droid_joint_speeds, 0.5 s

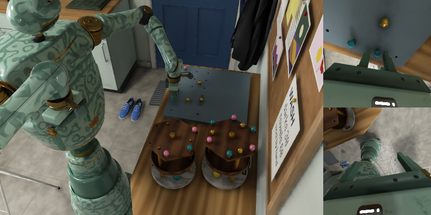R joints 118 54 -81 134 -102 124 -139, 273 -200 419, 0 0 -100, 0 -100 0, 110. L joints 71 74 -107 105 90 -66 74, 342 411 46, 0 0 -100, 31 -95 0, 34. Torso joints 469. Base. Camera 744 -541 1016, -32 63 -71, 91 41 -5

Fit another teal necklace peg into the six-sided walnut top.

[0.00, 0.00, 0.00, 0.00, 0.00, 0.00, 0.00, 0.00, -0.02, -0.01, 0.00, -0.02, -0.04, 0.03, 0.00, 1.00, 0.000, 0.000, 0.000, 0.000]
